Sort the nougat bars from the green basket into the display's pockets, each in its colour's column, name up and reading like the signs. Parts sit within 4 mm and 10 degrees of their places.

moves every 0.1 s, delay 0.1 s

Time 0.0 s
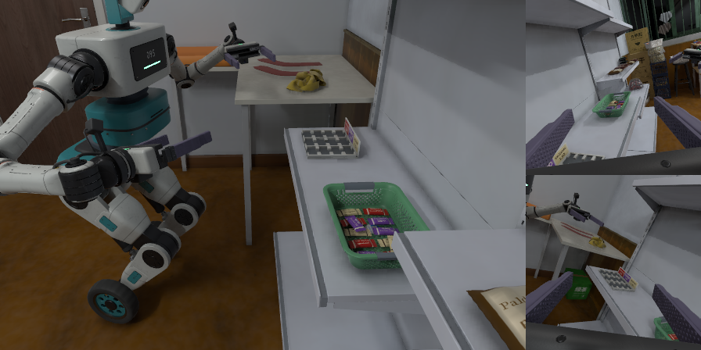C530 R456584443552507585583473452128e353590417 L494571579538507408408509463128e408606664

hold
Le497493505
Le494482513
Le492476517
Le493474516
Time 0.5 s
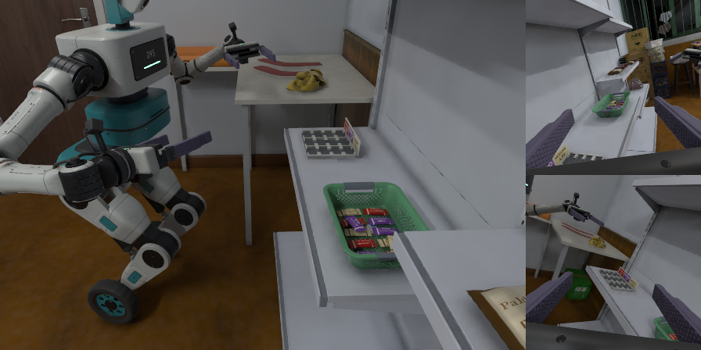C530 R456584443552507585583473452128e353590417 L494571579538507408408509463128e407602667

Le494475514
Le495476512
Le496478509
hold
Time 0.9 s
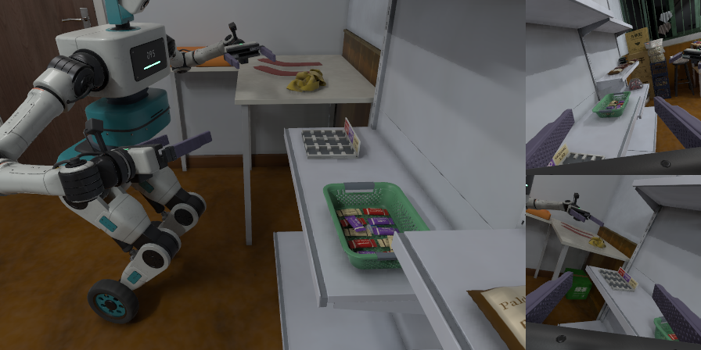C530 R456584443552507585583473452128e353590417 L494571579538507408408509463128e405591673

hold
hold
hold
B500500499
B501500494
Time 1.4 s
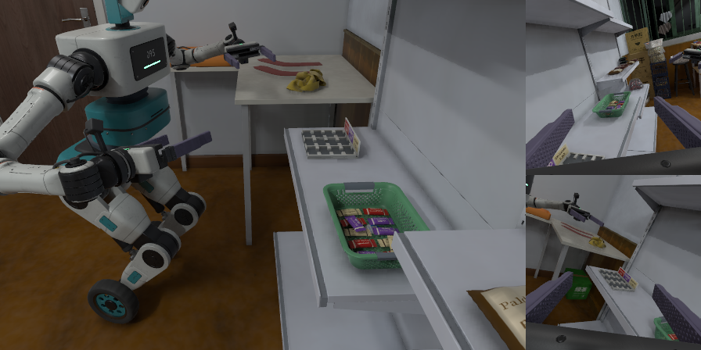C530 R456584443552507585583473452128e353590417 L494571579538507408408509463128e404588674

B503500485
B506500475
B508500465
R500500499 L500500499 B510500456
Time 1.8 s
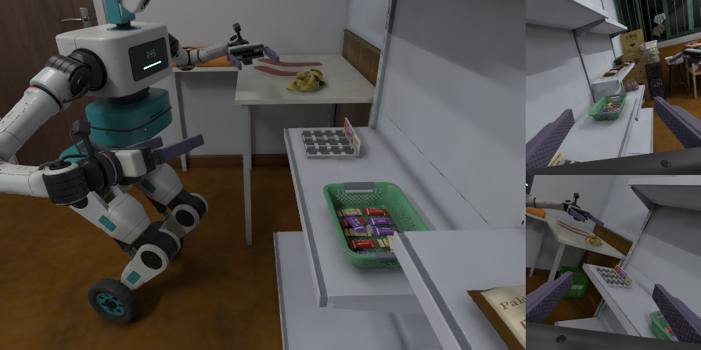C530 R451584439557507582580473447128e349590418 L497571572533507406406509468128e411588672

R499500499 L500500499 B512499448
B513499441
B514499435
L500500500 B516499430
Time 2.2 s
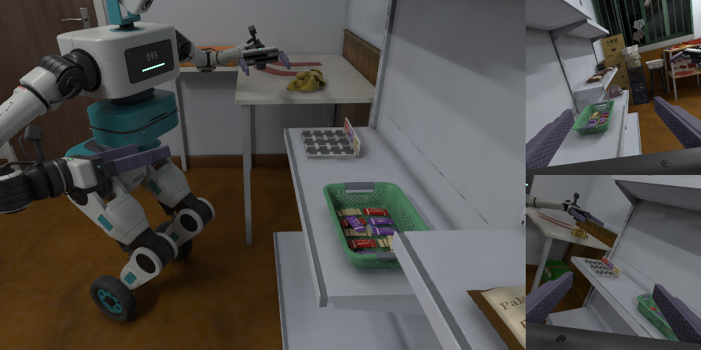C530 R437584426570507571570473434128e334590422 L505571550516507402402509484128e435588664

L500500499 B517499426
B517499424
R499500500 B517499422
B517499422
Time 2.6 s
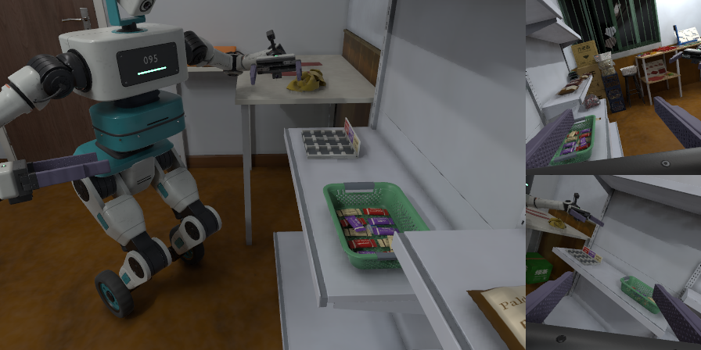C530 R415584413584507553553473420128e314590433 L509571517493507400401509508128e467588645

B517499423
B517498426
B516499430
B514499435
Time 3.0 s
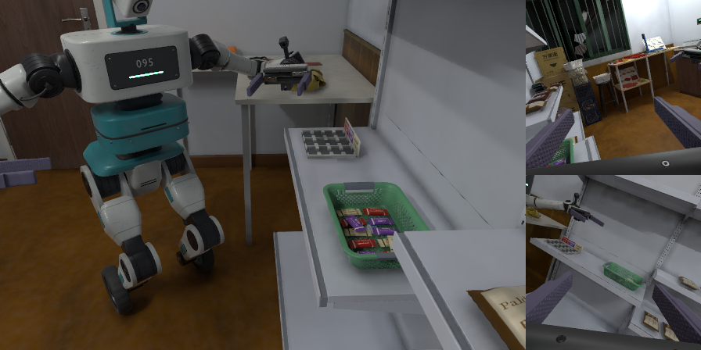C530 R389584405594507532533473409128e296590449 L506571484470507405405509531128e495588618

B513499441
B512499448
R501500500 B510500456
L501500501 B507500465
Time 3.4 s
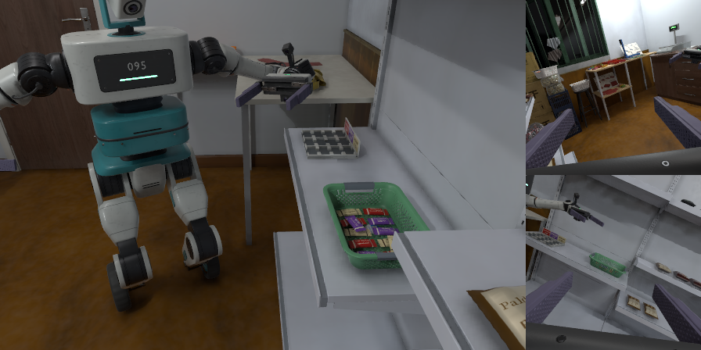C530 R370584403599507515516473405128e285590463 L498571461454507412412509547128e512588593

B505500474
R501500500 B504500484
L501500501
B505500499
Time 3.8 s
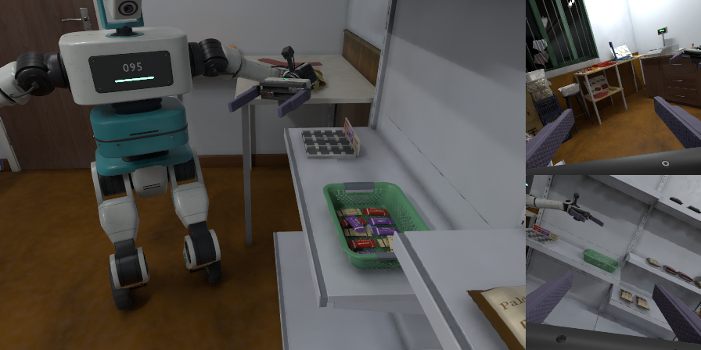C530 R362584403599507508510473404128e281590471 L495571452448507415415509553128e518588581

B513500500
B524500500
R501501499 B534500500
B543500500
